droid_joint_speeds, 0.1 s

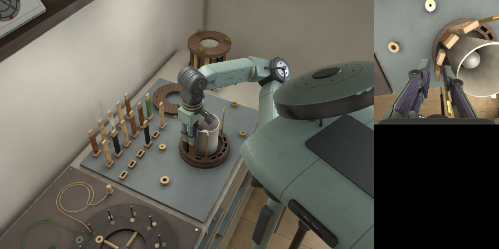R joints 50 109 -53 127 -51 105 -106, 495 107 1025, 0 0 -100, 27 -96 0, 24. Torso joints 601. Base. Camera -141 603 1916, 56 -42 -72, -60 -80 0

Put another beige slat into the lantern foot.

[-0.02, 0.09, 0.13, -0.17, 0.11, 0.12, -0.03, 0.80, 0.000, 0.000, 0.000, 0.00]
